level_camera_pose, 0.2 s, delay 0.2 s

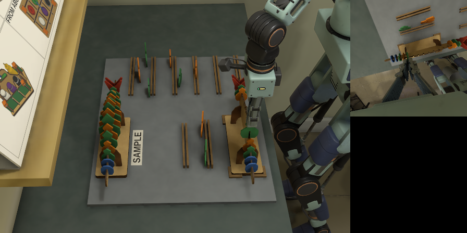R 190 903 861, 0 100 1, -1 -1 100, 3. Base. Camera 1097, -1 72 70, 100 1 0
R547726465500600501499499600003 B500500500

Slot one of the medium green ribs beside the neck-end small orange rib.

R547728465500600501499499600000
